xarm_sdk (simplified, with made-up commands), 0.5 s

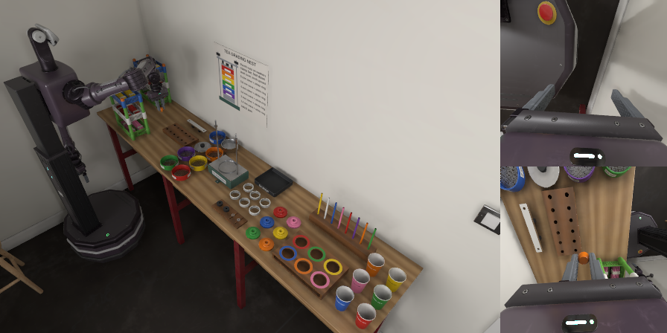R 470 -275 1012, 1 0 -100, -99 16 -1, 20. L 74 293 393, 0 0 -100, 0 100 0, 110. Base. Camera -569 -1814 2101, 58 48 -66, 63 -78 0
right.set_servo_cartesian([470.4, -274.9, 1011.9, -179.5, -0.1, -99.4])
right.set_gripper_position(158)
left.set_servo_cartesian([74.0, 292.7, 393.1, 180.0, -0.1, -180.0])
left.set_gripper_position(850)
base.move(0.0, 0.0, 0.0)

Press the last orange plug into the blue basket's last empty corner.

right.set_servo_cartesian([446.2, -177.9, 1096.1, -179.7, -0.1, -100.5])
right.set_gripper_position(3)
left.set_servo_cartesian([74.2, 292.9, 393.3, 179.9, -0.1, -180.0])
